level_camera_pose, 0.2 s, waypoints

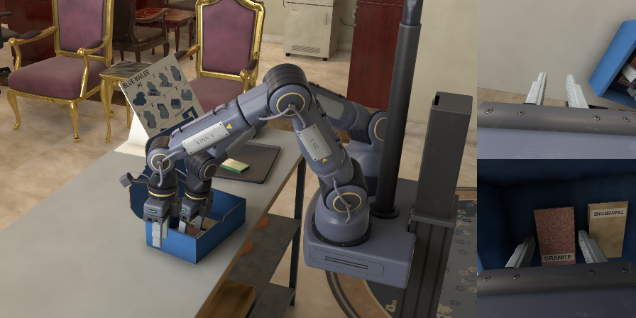R -113 914 1412, -15 99 9, 52 0 85, 67. L -170 807 1217, -7 100 2, 25 0 97, 30. Base. Camera 945, 1 44 90, 100 -2 0
R472729603485599509552500585067 L458702554493600502525500597030 B500500500

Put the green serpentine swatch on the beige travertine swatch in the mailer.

R472726603 L458702554493600501525500597030
